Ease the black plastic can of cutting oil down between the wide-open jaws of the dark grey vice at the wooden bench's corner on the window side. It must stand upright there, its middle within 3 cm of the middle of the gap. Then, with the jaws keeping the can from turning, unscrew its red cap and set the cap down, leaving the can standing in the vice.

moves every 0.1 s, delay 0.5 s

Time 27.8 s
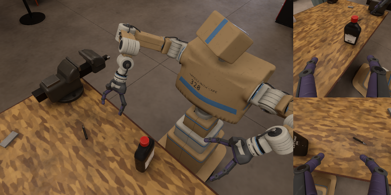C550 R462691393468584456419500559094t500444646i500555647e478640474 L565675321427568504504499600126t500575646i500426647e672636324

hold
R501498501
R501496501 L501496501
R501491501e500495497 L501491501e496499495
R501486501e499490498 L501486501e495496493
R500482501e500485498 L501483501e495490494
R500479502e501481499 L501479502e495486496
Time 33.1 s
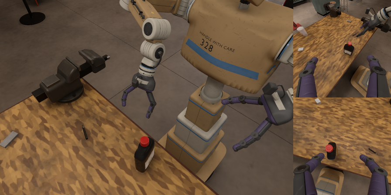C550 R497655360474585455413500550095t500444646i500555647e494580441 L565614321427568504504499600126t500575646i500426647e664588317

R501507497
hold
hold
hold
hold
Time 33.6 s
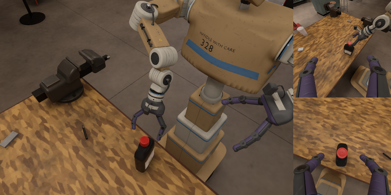C550 R505672346478586454410500544095t500444646i500555647e503592427 L565614321427568504504499600126t500575646i500426647e664588317

hold
hold
R498498504
hold
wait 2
R500500502t500502500i500499500
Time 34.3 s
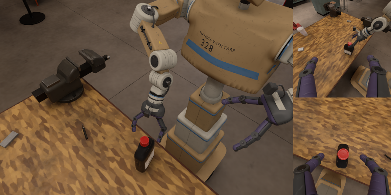C550 R505673346478586453410500543095t500444646i500555647e503594426 L565614321427568504504499600126t500575646i500426647e664588317

R500506501t500507500i500489500
R500513501500501500500t500506500
R499522500500502500500t500504500i500495500
R499529499499502500500i500496500
R499532499499502500500
R499532499500502500500t500502500
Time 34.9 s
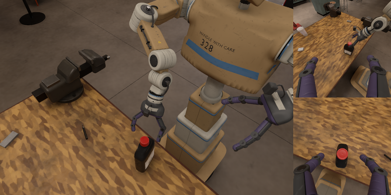C550 R505674346478586453410500543093t500445646i500555647e503595427 L565614321427568504504499600126t500575646i500426647e664588317

R499532500500502500500t500504500
R499528500499502500500t500504500i500497500
R500522500t500504500i500497500
R500514501t500503500
R500506502t500503500
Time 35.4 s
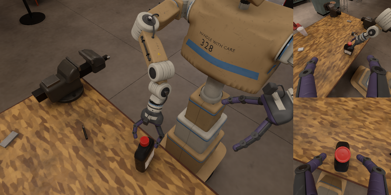C550 R504689345477586454411500546079t500450646i500545647e506606423 L564614321427568504504499600126t500575646i500426647e664588317

Rt500501500i500495500
R500499502500501501500t500508499i500486498
Rt500506500i500492500
R500498502500500500500t500522496i500471493
Rt500535489i500454480
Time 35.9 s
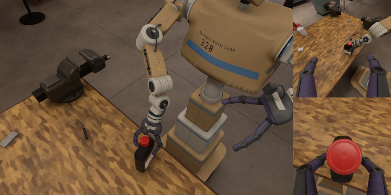C550 R504701344476586455412500548071t500455646i500542647e508614422 L565614321427568504504499600126t500575646i500426647e664588317

Rt500544480i500442464
R501498502
Rt500546478i500439461
Rt500545479i500439461
hold
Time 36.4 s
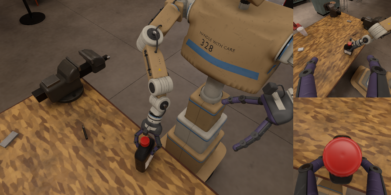C550 R503702344475586455412500548054t500463646i500534646e509614422 L565614321427568504504499600126t500575646i500426647e664588317

hold
R501489503
R500480503
R494467504499502500500
R488457509499504500500
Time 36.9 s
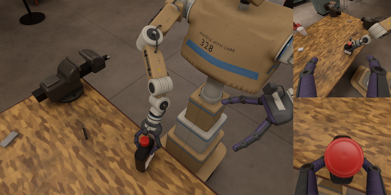C550 R503702343475586455412500548050t500467645i500533646e509614422 L565614321427568504504499600126t500575646i500426647e664588317

R476458514500508500500
R464465518500511500500
R456472521500513500500
R453477522500515500500
R455480523500515500500
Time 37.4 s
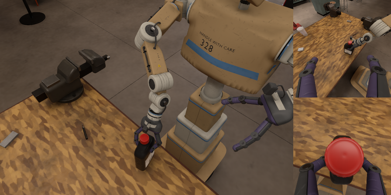C550 R503695344475586455413500549050t500466645i500533646e506609423 L564614321427568504504499600126t500575646i500426647e664588317

R455479524500515500500
R458479525500514500500
R457479528500515501500
R460480530500514500500
R460480533500515500500
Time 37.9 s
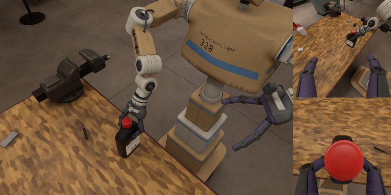C550 R483679353466586461425500566050t500466645i500533646e498599430 L564613321427568504504499600126t500575646i500426647e664588317

R463480533500514501500
R464480535500514501500
R466480536500514500500
R467481538501515500500
R469480539500515500500
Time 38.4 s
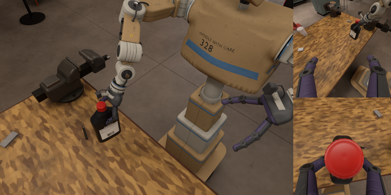C550 R458670367457586472446501584050t500466645i500533646e491594439 L564614321427568504504499600126t500575646i500426647e665588317

R471480541500514500500
R473481543500514500500
R474481544500515501500
R476481545501515501500
R479481545501514500500
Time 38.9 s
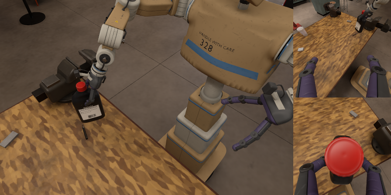C550 R435660388451586486474500597050t500466645i500533646e485589449 L564613321427568504504499600126t500575646i500426647e665588317

R481481547500515500500
R483482547500515501500e499493509
R484484550501515501500e499494509
R486485550500515500500e498497509
R489488550500515500500e498499509
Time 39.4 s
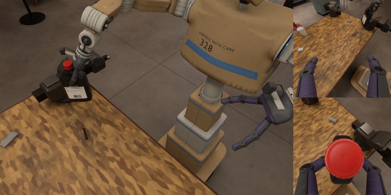C550 R421652409449586499498501600050t500466645i500533646e482586456 L564613321427568504504499600126t500575646i500426647e665588317

R490490551501515500500e499500508
R492492552501515500500e499499508
R494493553501516501500e499499511
R496495552500516501500e498501509
R498495551500515500500e498502506
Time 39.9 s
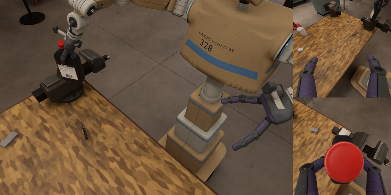C550 R410645436451586513527501596050t500466645i500533646e480583465 L564613321427568504504499600126t500575646i500426647e664588317

R499496547501514500500e499504502
R499496539501512501500e498506498
R500496527501508501500e498507495
R502496517501505500500e500506492
R504496508500503500500
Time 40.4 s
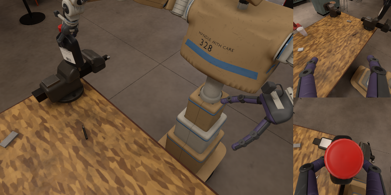C550 R404643464457586527553501584050t500466645i500533646e479582474 L564613321427568504504499600126t500575646i500426647e664588317

hold
hold
hold
hold
hold
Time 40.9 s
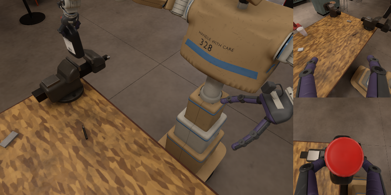C550 R402643484463586535569500573050t500467645i500533646e478584476 L564613321427568504504499600126t500575646i500426647e665588317

hold
hold
hold
hold
R505503500
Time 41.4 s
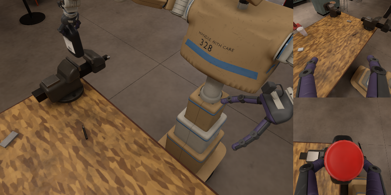C550 R402643484463586535569500572050t500466645i500533646e478584475 L564613321427568504504499600126t500575646i500426647e664588317

R506511500
R506516501
R505519501
R505521500500499500500
R504522500500498500500
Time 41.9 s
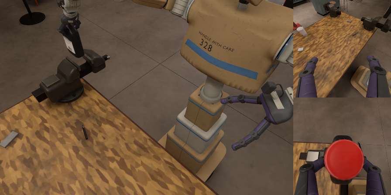C550 R402643484463586535569500572050t500467645i500533646e478584476 L564613321427568504504499600126t500575646i500426647e664588317

R503520500500496500500
R504518500500493500500
R505516500500492500500
R504514501500492500500
R503512501499493500500
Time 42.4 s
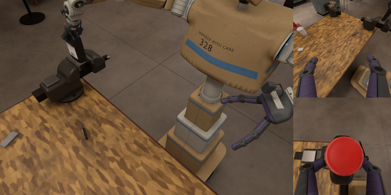C550 R403655485463586535569500573050t500467645i500533646e476589483 L564613321427568504504499600126t500575646i500426647e664588317

R503509500499495500500
R503506499500497501500e498510503
R503504499500498501500
R503501501500497500500
R504498501500494500500
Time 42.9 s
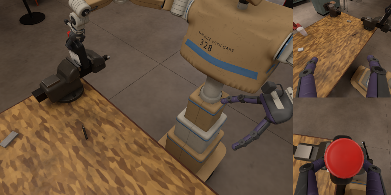C550 R403667485459586531559499581050t500466645i500533646e475593491 L564613321427568504504499600126t500575646i500426647e665588317

R504498501500492500500
R503498502500492500500
R502498501500493500500
R502498501500495500500
R502498500500497500500
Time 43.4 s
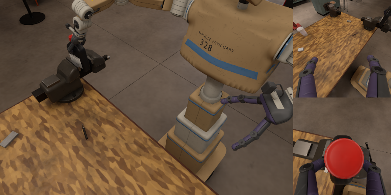C550 R403671484457586528554500584050t500466645i500533646e475596494 L564613321427568504504499600126t500575646i500426647e664588317

hold
hold
hold
R502496500
hold
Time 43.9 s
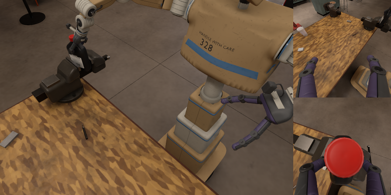C550 R403671485454586522543500590050t500466645i500533646e476596500 L564613321427568504504499600126t500575646i500426647e664588317

hold
hold
R503496500
hold
hold
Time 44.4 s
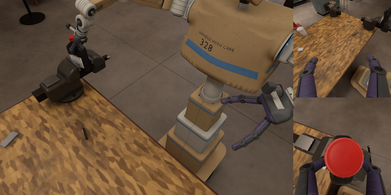C550 R403671484454586522542500591050t500466645i500533646e477596500 L564613321427568504504499600126t500575646i500426647e664588317

hold
hold
hold
Rt500544480i500439460
hold
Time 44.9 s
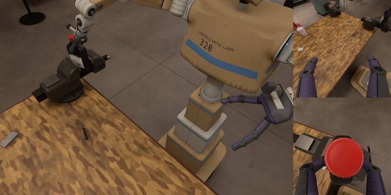C550 R403671484454586522542500591050t500466645i500533646e477596501 L564613321427568504504499600126t500575646i500426647e664588317

R503498500t500537486i500447472
Rt500515497i500477494
Rt500499500i500501500
Rt500497500i500503500
R502498500t500496500i500504500
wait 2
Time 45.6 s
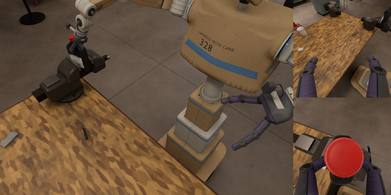C550 R403671484453586522542500591050t500466645i500533646e477596501 L564613321427568504504499600126t500575646i500426647e664588317

Ri500502500
Rt500496500i500505500
R501493501500503500500t500495501i500505501
R501487501500506501500
R502479499500509501500
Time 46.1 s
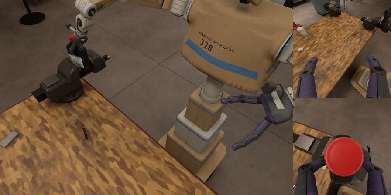C550 R403671484453586522542500591059t500461645i500537646e477596500 L564613321427568504504499600126t500575646i500426647e664588317

R502473499500512501500t500505500i500495500
R502470498501514501500t500505500i500495500
R502471498502515501500t500505500
R502476499502515501500t500505500i500495500
R502482500501514501500i500494499
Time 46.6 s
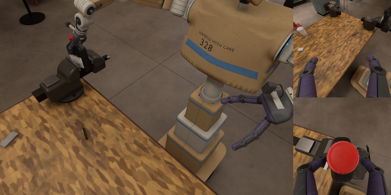C550 R403668485454585525548500588069t500457646i500542647e476595499 L564613321427568504504499600126t500575646i500426647e664588317

R502491500501511500500t500517497i500475494
R502496500501508500500t500505499i500492499
Rt500499500i500503501
R502498501500501501500t500493501i500511502
Rt500495501i500510501
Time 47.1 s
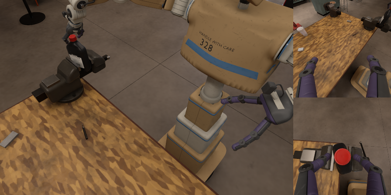C550 R403654484461584537569500572057t500463646i500537647e476589485 L564613321427568504504499600126t500575646i500426647e664588317

Ri500504500
Ri500501500
Ri500499500
Rt500505500i500495500
hold
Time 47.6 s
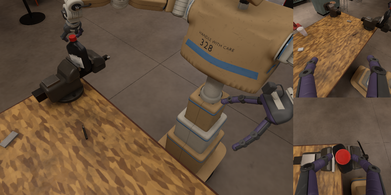C550 R403652484465584541576500565050t500466646i500533646e476591474 L564613321427568504504499600126t500575646i500426647e664588317

Rt500504500i500495500
Rt500508499i500488498
Rt500503500i500497500
Rt500505500i500496500
Rt500504499i500493499
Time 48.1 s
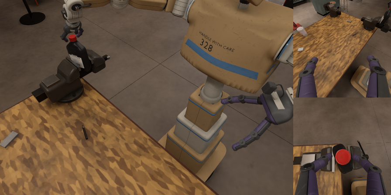C550 R403653484465584541576500565050t500467646i500533647e476591474 L564613321427568504504499600126t500575646i500426647e664588317

Rt500522492i500467487
Rt500536481i500448468
Rt500541475i500444458
Rt500542474i500444458
Rt500541475
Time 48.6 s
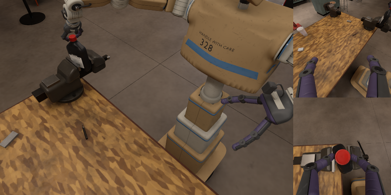C550 R403653484465584541576500565037t500474646i500528646e476591474 L564613321427568504504499600126t500575646i500426647e664588317

hold
Rt500540476
hold
hold
R504498501500496500500
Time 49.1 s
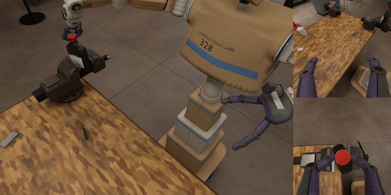C550 R403653484465584541576500565031t500477644i500525646e476591474 L564613321427568504504499600126t500575646i500426647e664588317

R504498501500491500500
R504498502500489500500
R504498502500489500500
R504498502500488500500
R504498502500488500500e503495522
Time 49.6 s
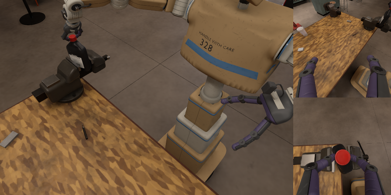C550 R403653484465584541575500566031t500477644i500525646e476591474 L564613321427568504504499600126t500575646i500426647e664588317

R503497501500487500500
R503497501500487500500t500542475i500445460
R503498501500491500500
hold
hold
